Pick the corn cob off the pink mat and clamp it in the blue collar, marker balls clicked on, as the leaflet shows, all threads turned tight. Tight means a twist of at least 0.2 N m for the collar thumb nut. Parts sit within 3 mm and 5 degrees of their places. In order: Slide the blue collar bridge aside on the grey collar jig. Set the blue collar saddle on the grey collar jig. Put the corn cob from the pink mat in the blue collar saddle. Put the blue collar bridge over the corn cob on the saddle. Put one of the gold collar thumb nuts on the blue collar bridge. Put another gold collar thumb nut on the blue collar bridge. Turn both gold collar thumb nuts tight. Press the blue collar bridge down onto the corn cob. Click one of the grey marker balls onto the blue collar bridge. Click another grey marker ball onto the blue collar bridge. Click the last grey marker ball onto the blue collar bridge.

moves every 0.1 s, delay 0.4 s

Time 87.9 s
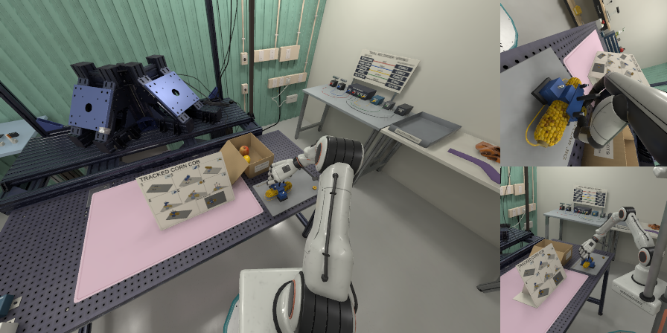C545 R537699414475589538411495454009t524544654i525585657m509563595r486559584l469558576e558576332

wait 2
Ri500497499m500500499r500501499
Rt500501500i500499500
Rt500499500i500501500m500500501r500499500
Rm500500501r500499500
Rt500498500i500502500
Rt500497500i500502500
Rt500495500i500505500r500500501l500500501
Rt499491500i498511499m500499506r500499503l500499502
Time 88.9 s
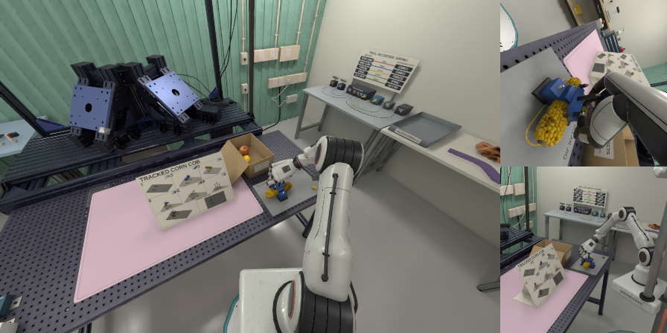C545 R537699413475589538411495454010t524543654i525586657m509563593r486559582l469558575e558576332

Ri498511499m500500508
Rt500496500m500500509r500497505l502497505
Rm500500506r500497505
Rt500501500l501498504
Rm500500502r500500503l500500503
R500498499
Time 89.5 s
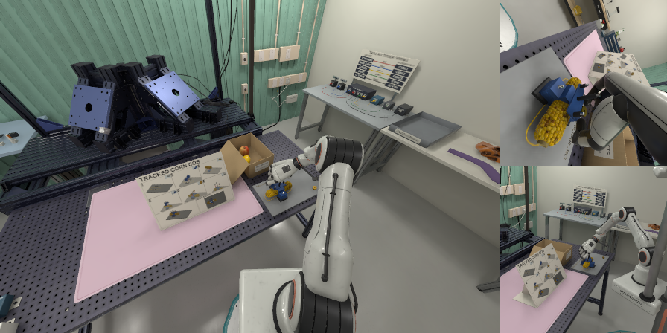C545 R537698413475589538411495454024t523534654i524596656m509562598r486558585l469557577e558576332

R500496499r500501502l500500502
R502492499r500501502l500501502
R504489499
R507485498r500501502
R510480498
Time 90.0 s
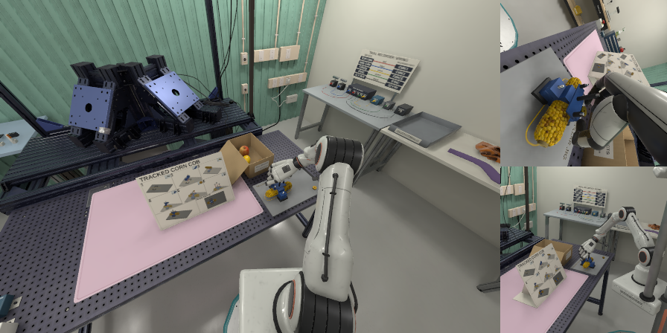C545 R537698413475589538411495454025t523534654i524599656m509562605r486556591l470555583e558575332

R514475499
R518473499
R522471499
R525471498
R526474498
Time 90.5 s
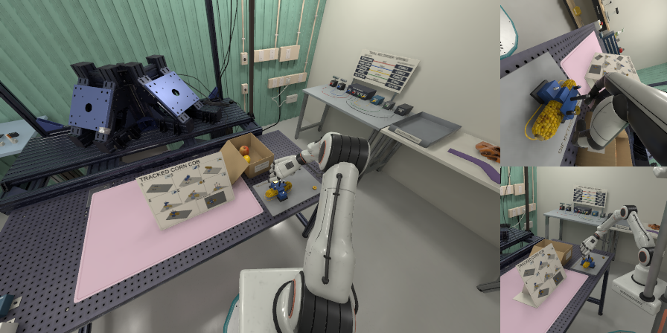C545 R541690413475589538411495454025t523534654i524599656m509562605r486557594l470556585e559572329

R528479498
R531484498
R533488498
R534493498
R535498498
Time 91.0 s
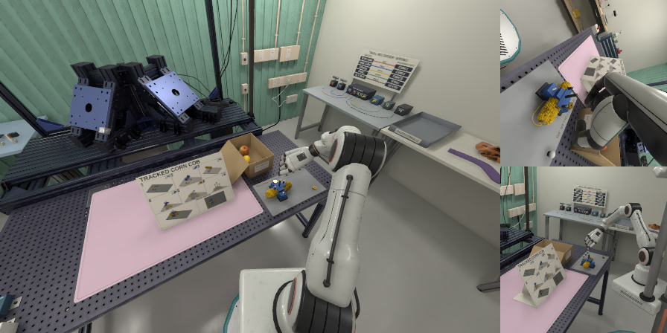C545 R554675413475589538411495454025t523534654i524599656m509562605r486557594l470556585e563567324

R536502498
R534507497500501500500
R531513498
R529518498
R526524498
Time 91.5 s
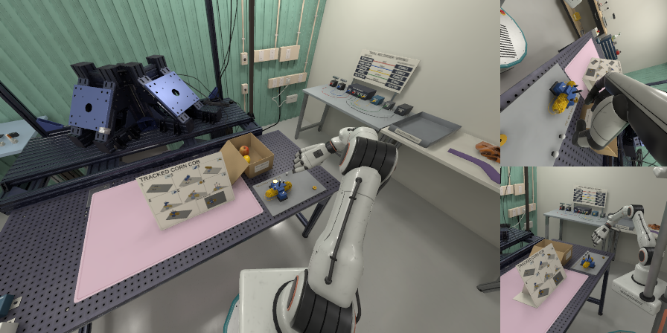C545 R573671412475589538411495454025t523534654i524599656m509562605r486557594l470556585e571571323

R524530498
R521534498
R518535498
R515532499
R513528499
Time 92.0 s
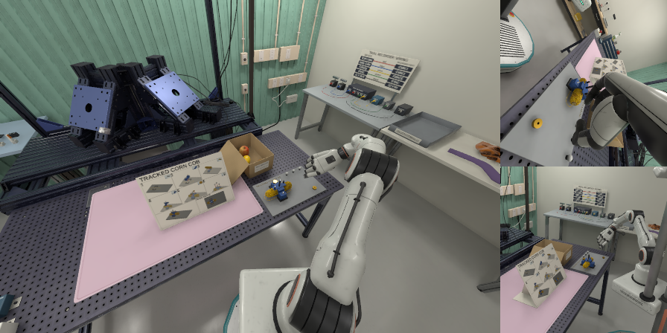C545 R589681411474589538411494454025t523534654i524599656m509562605r486557594l470556585e580582326

R509523499
R506517499
R503510500
R501505500
R499502499
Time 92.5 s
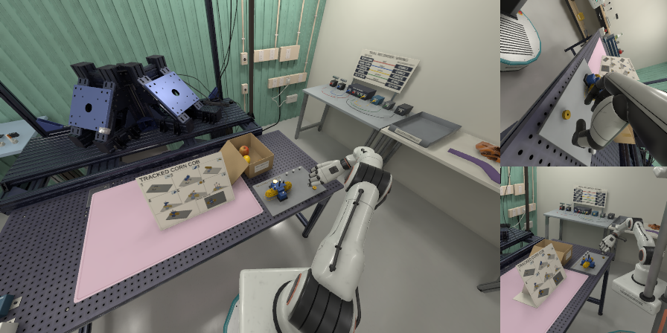C545 R598699410474589537411493454025t523534654i524599656m509562605r486557594l470556585e587598329

hold
hold
hold
hold
hold
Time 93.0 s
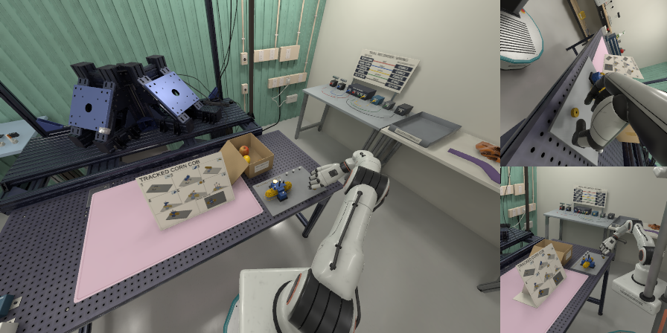C545 R600704410475589538411494454025t523534654i524599656m509562605r486557594l470556585e588603329

R499499500
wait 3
R499500499
R499502499
R498506499
R498509499
R499510499
